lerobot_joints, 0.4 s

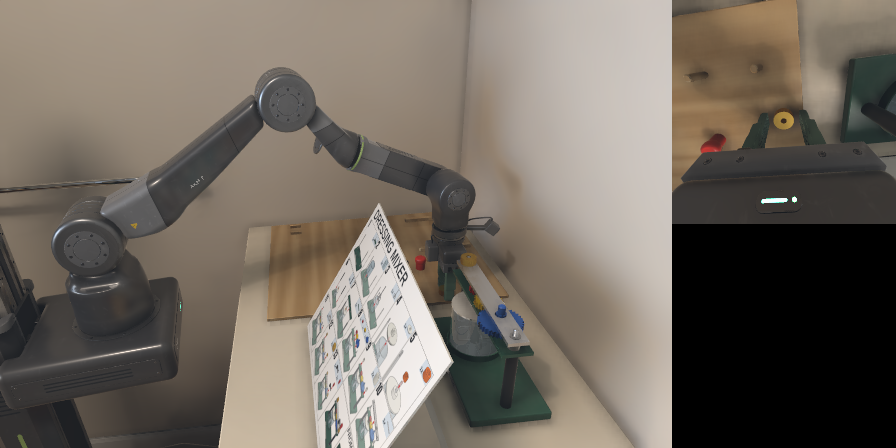R joints 1 67 48 0 64 10, 742 -71 23, 0 0 -100, -18 -98 0, 43. Torso joints 531. Base. Camera 332 -893 632, 19 88 -44, 97 -23 -5
{"j1.pos": 0.5, "j2.pos": 66.8, "j3.pos": 48.4, "j4.pos": 0.0, "j5.pos": 64.4, "j6.pos": 9.7, "grip.pos": 39, "t1.pos": 531.4, "forward.pos": 0.0, "left.pos": 0.0, "turn_left.pos": 0.0}

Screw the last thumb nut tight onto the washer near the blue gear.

{"j1.pos": 0.5, "j2.pos": 66.9, "j3.pos": 48.4, "j4.pos": 0.0, "j5.pos": 64.5, "j6.pos": 9.7, "grip.pos": 21, "t1.pos": 531.4, "forward.pos": -0.2, "left.pos": 0.0, "turn_left.pos": 0.0}
